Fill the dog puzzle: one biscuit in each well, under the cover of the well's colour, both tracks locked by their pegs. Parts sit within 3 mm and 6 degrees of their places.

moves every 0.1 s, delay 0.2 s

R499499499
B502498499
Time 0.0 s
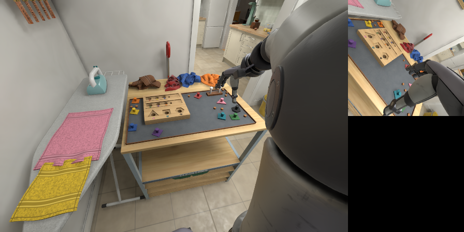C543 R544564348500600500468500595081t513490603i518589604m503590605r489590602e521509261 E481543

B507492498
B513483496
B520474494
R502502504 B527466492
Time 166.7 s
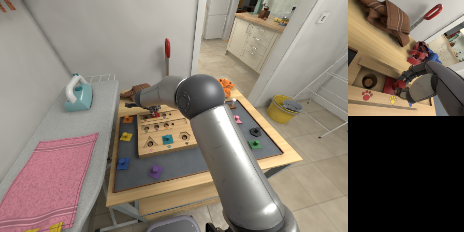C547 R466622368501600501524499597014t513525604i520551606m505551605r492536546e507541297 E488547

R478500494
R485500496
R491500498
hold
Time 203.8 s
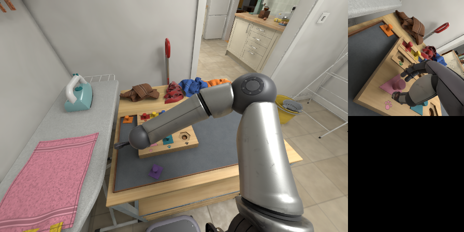C547 R470621326499600502498498600035t512516604i520563606m505563605r492533553e538543305 E488547

Rr500500501
hold
R500499500
R500497500
R500488499e505498498
R503480501
R521478509500499500500
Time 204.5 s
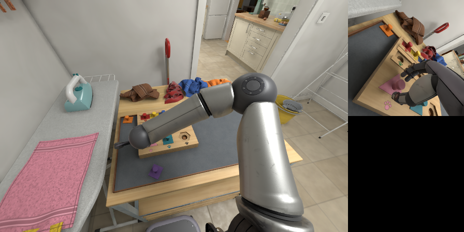C547 R470620327499600502498498600036t512515604i520564606m505563605r492534555e539542305 E488547

R542483520500498500500
R562490530500496500500e569505485
R572495535500495500500e577514480
R576498535500494500500e577521474
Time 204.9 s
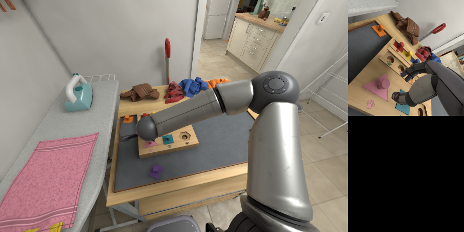C547 R481614332499600502496498600036t512515604i520564606m505563605r492534555e552541302 E488547

R577499534500493500500e573525468
R578499528500493499500e569529462
R580499523500492499500
R582499514500492499500
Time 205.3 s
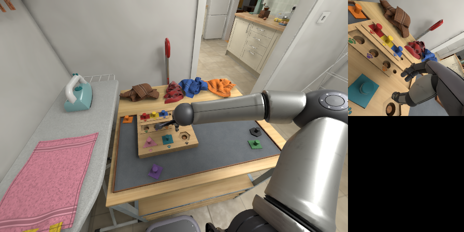C547 R509613345499600502488498599036t512515604i520564606m505563605r492534555e577548292 E488547

R584500507500492499500
R584500498500492499500
R583500491499492499500
R581500484499491499500
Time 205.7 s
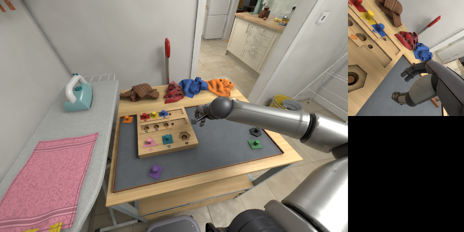C547 R534613347499600502480498598036t512515604i520564606m505563605r492534555e596563274 E488547

R580501478499492499500e513576442
R580501474499492499500e502568449
R580501471499493499500e496554454
R580504470499493499500e493542460
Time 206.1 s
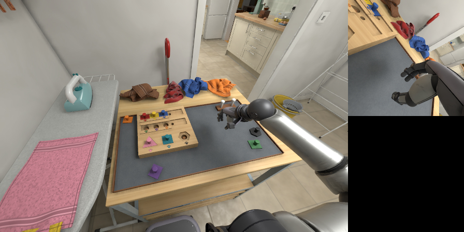C547 R561613341499600501471499596036t512515604i520564606m505563605r492534555e602589255 E488547

R576508471499494499500e492532467
R565517475499495499500e492524474
R551524481e493518480
R531526488499498498500e494512486
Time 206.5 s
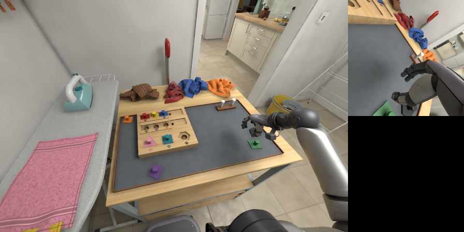C547 R586616332499600501464499593036t512515604i520564606m505563605r492534555e599601243 E488547

R515523494
R505514498500499499500
R501507500
hold
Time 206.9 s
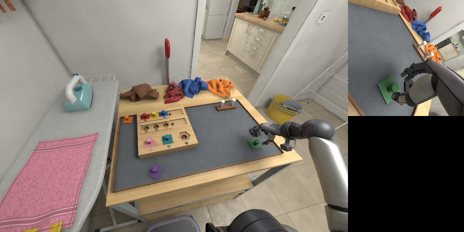C547 R594624329500600500462500593036t512515604i520564606m505563605r492534555e598605239 E488547

hold
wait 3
R498499501
hold
hold
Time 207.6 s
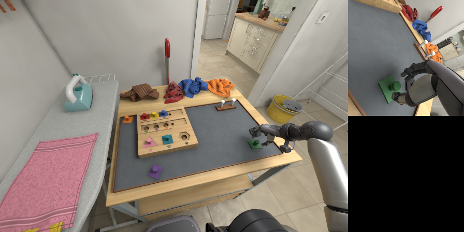C547 R594625329500600500462500592036t512515604i520564606m505563605r492534555e598605239 E488547

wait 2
R499504500t500505500i500494500m500495500
R499508500
R499511499t500505500i500494500
R499510499t500504500i500494500m500495500
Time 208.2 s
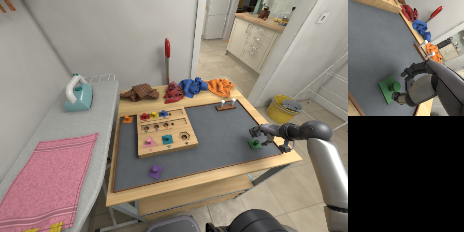C547 R594626329500600500462500592029t512519604i520559606m505560605r492534555e598605239 E488547

Rt500504500i500494500
R499503500t500504500i500494500m500495500
Rt500504500i499494500m500495500
Rt500504500i499493500m501495500
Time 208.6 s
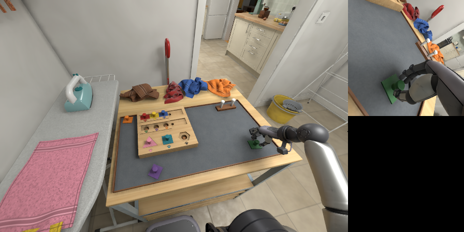C547 R594628329500600500462500592019t513522605i520553606m505556605r492534555e597606238 E488547

Rt500499500i499499499m501495500
Rt500502500i500498499m500499500
Rt501507498i499495498m500499499
Rt501513497i499493498m499498498r500500498
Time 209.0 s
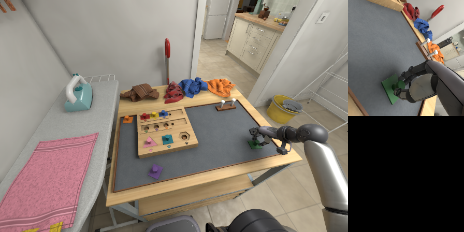C547 R594628329500600500462500592016t512522605i520551606m506551606r492534555e597606238 E488547

Rt501511497
R499498500r500500497
R498490501m500497499
R494480502r500500498
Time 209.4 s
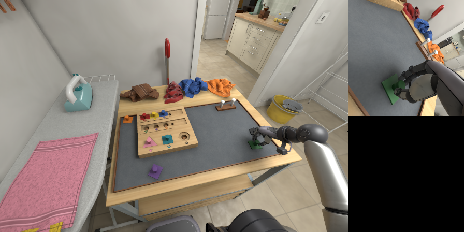C547 R594628329500600500462500592014t512524605i520550606m505551605r492534554e597606238 E488547

R480469506499499499500
R463463512498498499500i499493498r500500498e508483522
R444468518497497499500
R431478522496497500500r500500498
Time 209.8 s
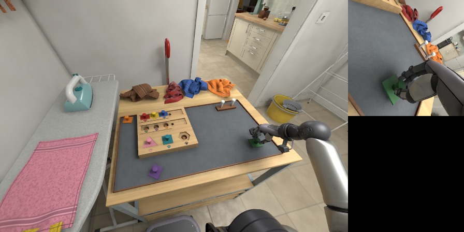C547 R589620331500600499461501592014t512524605i520550606m505551605r492534551e599602242 E488547

R423489524496496500500r500500498
R420495525496496500500t502511497i498492498m500496499
R419498525496496500500t502513496m500495498r500501498
R419500525496496500500i498491497
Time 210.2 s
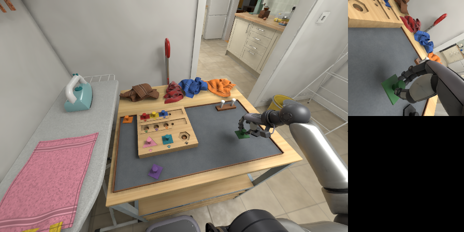C547 R569615337501600495458505591014t512525604i521550606m505551605r492534549e602590254 E488547

R419500525496496500500
R420500525496496500500t502512497r500501499
R420500525496496500500
R419500525496496500500
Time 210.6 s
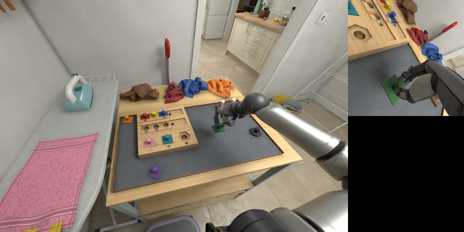C547 R543614346502599490454510588013t512525604i520550606m505551605r492535547e597565273 E488547

R421501524497496500500e441465554
R425501523498497501500e442479548
R436503519498497501500
R449503515
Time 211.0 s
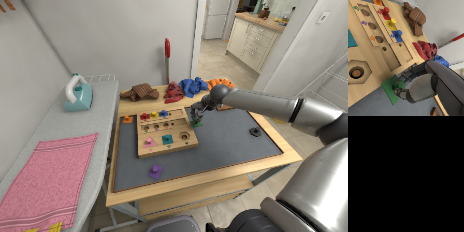C547 R517615353504599485450515585013t512524605i520550606m505551605r492535547e578550292 E488547

R467506509
R481508505
hold
R497503500
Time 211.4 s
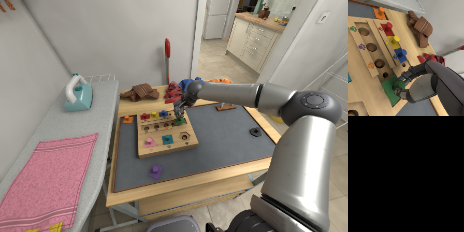C547 R501617358504599484448516584013t512524605i520550606m505551605r492535547e567549299 E488547

hold
hold
hold
Rt503513496r500501500
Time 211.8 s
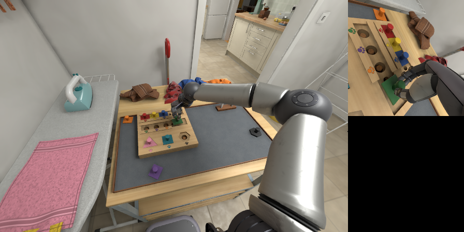C547 R500618359503599484448515584013t512524605i520550606m505551605r492535547e566549300 E488547

R500499499
hold
hold
R500500498501502502500
R501501497501503504500
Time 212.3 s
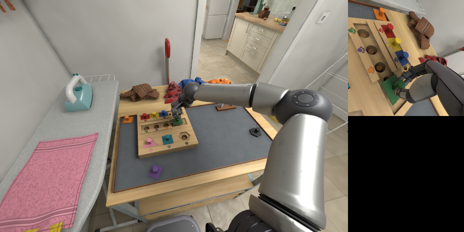C547 R501618359503599484448515584013t513524604i520550606m505551605r492536547e566549300 E488547

R501503497501503504500
R501505498
R499504500
R498503502
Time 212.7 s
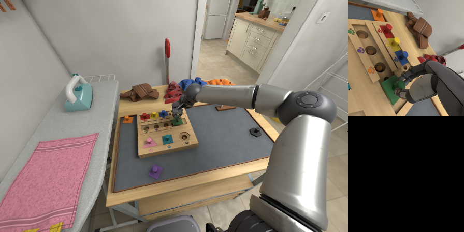C547 R501619358499599485450513586013t513525604i520550606m505551605r492536547e568550299 E488547

R498501502501500500500
R499501500503500501500
R500501498506500501500
R501502496510500502500
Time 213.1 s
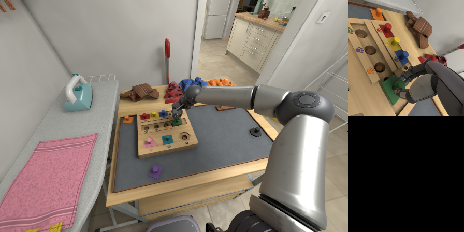C547 R501620359499599486450512586013t513524604i520550606m505551605r492536547e568550299 E488547

R501503495511500502500
R500503494511500503500
R500502494
R499501496504500501500
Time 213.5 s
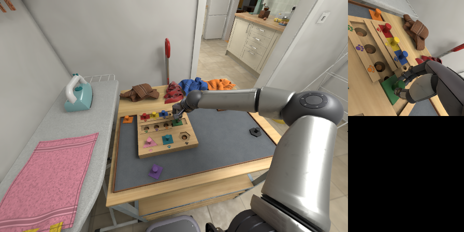C547 R501621358496600497450501587013t513524604i520550606m505551605r492536547e570549297 E488547

hold
R499500499
hold
hold
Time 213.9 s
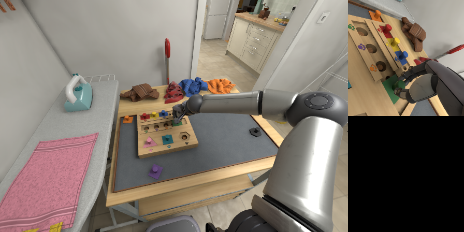C547 R501621357495600501450497587013t513524604i520550606m505550605r492536547e571548297 E488547

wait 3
R499500499
hold
hold
R493500497
R484500496
R472500493e484499509
R462500491
R456500490m500497499
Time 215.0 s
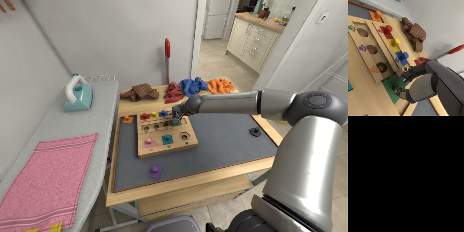C547 R497621357495600500450497587013t513524604i520550606m505550605r492536547e568548298 E488547

R453500489
R452500489
R452500489
R453500489
